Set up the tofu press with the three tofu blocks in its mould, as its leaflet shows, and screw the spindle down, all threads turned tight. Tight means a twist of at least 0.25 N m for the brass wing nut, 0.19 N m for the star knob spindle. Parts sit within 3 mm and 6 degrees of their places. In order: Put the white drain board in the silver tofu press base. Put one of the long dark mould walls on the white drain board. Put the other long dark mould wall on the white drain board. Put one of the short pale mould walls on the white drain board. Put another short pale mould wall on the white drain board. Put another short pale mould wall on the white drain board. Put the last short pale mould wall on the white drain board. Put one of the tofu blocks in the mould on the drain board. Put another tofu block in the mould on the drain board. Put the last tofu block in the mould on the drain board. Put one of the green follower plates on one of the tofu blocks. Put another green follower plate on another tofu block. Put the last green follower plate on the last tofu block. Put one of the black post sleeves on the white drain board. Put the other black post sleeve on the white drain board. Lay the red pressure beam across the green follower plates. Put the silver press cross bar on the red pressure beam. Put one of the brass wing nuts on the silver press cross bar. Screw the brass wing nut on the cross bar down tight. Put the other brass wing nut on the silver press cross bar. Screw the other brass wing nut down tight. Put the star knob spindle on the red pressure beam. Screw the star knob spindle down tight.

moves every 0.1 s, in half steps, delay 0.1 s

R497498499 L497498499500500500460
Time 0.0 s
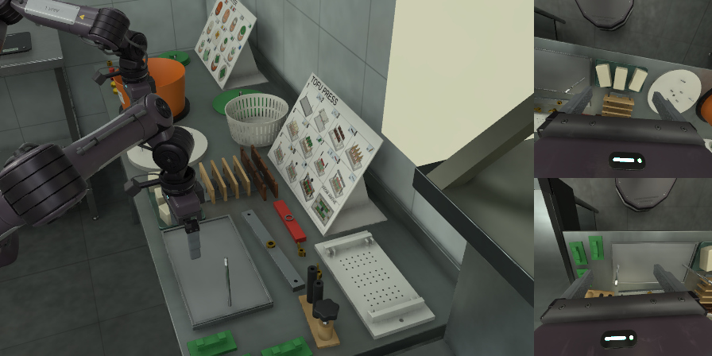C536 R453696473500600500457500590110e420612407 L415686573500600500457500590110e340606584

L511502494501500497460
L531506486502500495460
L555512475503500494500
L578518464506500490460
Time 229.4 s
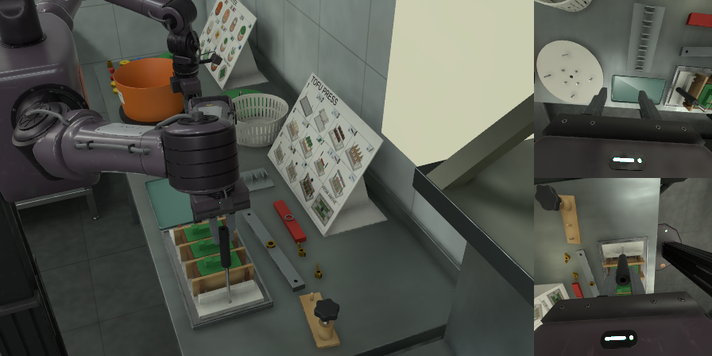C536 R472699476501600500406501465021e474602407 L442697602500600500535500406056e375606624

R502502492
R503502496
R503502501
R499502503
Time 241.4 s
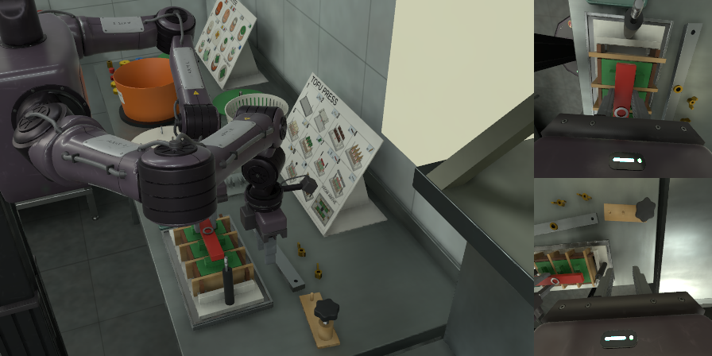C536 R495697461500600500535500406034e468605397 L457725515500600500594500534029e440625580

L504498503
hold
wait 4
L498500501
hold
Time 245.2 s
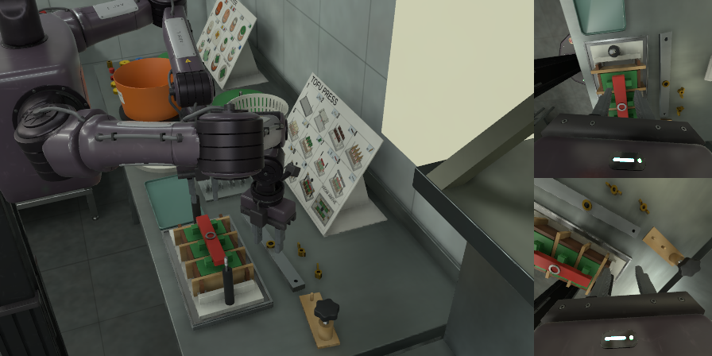C536 R496716491499600500590500456044e484608429 L457707530501600500600499506040e432608593

R499558591502432499500 L478460603501560502500e428456573
R499558591502432499500 L479472607500562500500
R501558590502432499500 L479480612500564500500
R499558587500434500500 L477486613501566502500
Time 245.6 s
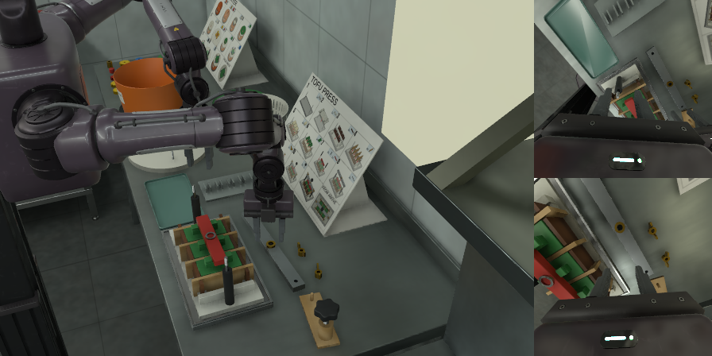C536 R496730512499600500600501508044e486615453 L452700554501600500592499460040e414600609

R500552575501444497500 L479490612501566502500
R501546556501456497500e482550562 L479490612500568500500
R500536530502474499500 L480488609500566500500
R498524508502490499500 L480488602503562501500
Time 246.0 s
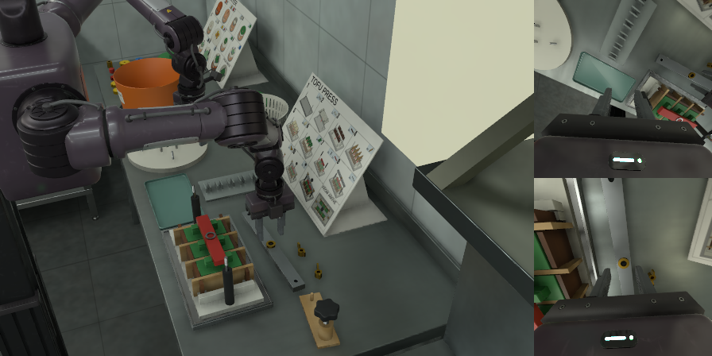C536 R496741525500600499591500541044e483624468 L448698580500600499561499420040e393600620

R499510498 L484490579503552501500
R500502496 L488492557500538500500
R500500496500500500500 L494496531500520500500
hold
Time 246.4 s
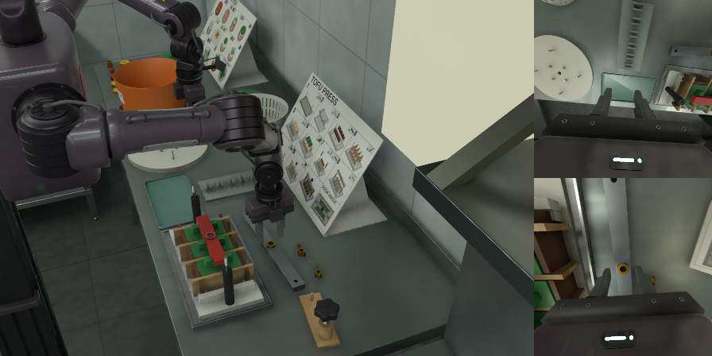C536 R496742525500600500591500542044e482625469 L445697593500600499535499406040e382601622

R499498498
hold
hold
hold
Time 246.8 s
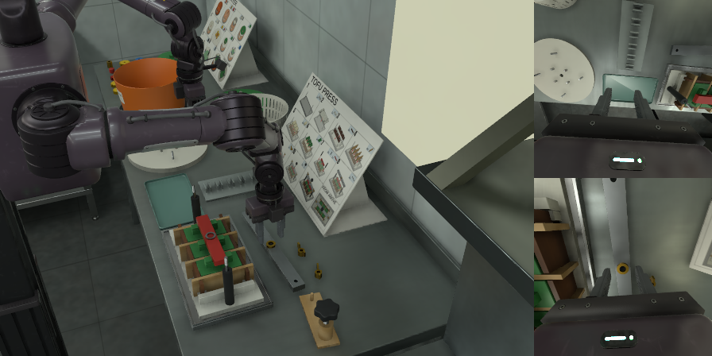C536 R496742525500600500591500542044e482625469 L446697593500600499535500406040e383601622

R498498496 L497498495
L499498494
R500498496 L499498494
hold
hold
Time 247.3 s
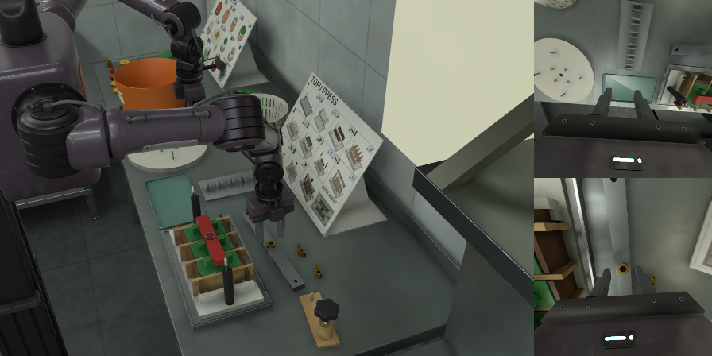C536 R497742525500600500591500542044e482625468 L446697593500600499535500406040e383601622

hold
R498504496
R499512494
R499520494
R499524494e496530500
